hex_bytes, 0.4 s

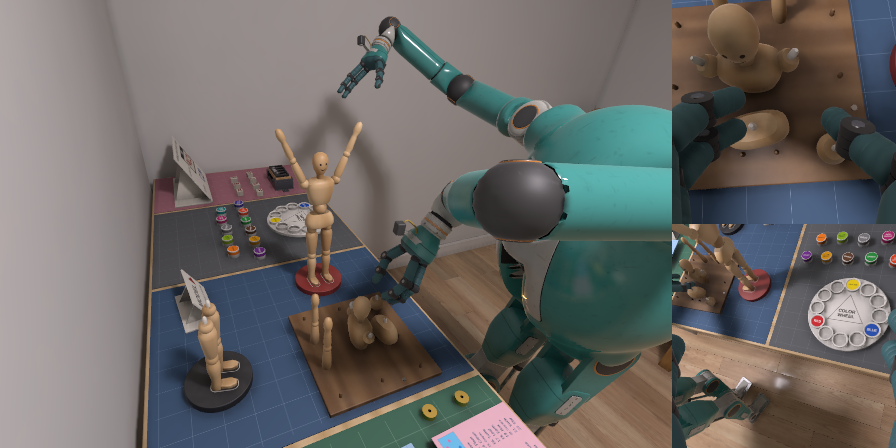R 78 166 1129, -40 67 -63, -65 28 71, 126, tips 0 -75 146, 12 74 147, -12 74 147. L 118 470 573, -59 78 -23, -30 6 95, 49, tips 0 33 146, 12 -32 147, -12 -33 147. Base. Camera 584, 2 49 87, 100 -4 0

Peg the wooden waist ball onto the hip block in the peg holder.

800800800800800800000800800800800800800800800800647A0588B6D8829A629C9800800800800800800800800800800800800
